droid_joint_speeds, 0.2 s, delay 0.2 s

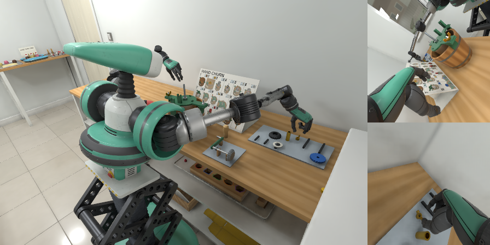R joints 111 32 -121 38 78 -72 86, 705 -472 64, -1 0 -100, 27 -96 0, 15, tips 15 26 124, 15 68 125, 6 43 74, -10 40 66, -22 39 59. L joints 107 46 -77 48 135 -95 -100, 628 284 224, 23 -29 -93, 27 94 -23, 76, tips 16 -1 124, 24 -93 126, 6 -92 125, -10 -40 66, -21 -39 60. Torso joints 153. Base. Camera -267 -662 669, 60 61 -52, 68 -73 -9

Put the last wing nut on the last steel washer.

[-0.03, 0.01, 0.00, 0.02, -0.01, 0.02, 0.03, 0.85, 0.000, 0.000, 0.000, 0.000, 0.000, 0.000, 0.000, 0.000, 0.000, 0.000, 0.000, 0.000, 0.000, 0.000, 0.000, 0.00, 0.00, 0.00, 0.01, 0.00, 0.00, 0.00, 0.21, 0.000, 0.000, 0.000, 0.000, 0.000, 0.000, 0.000, 0.000, 0.000, 0.000, 0.000, 0.000, 0.000, 0.000, 0.000, 0.000, 0.000, 0.000, 0.00]
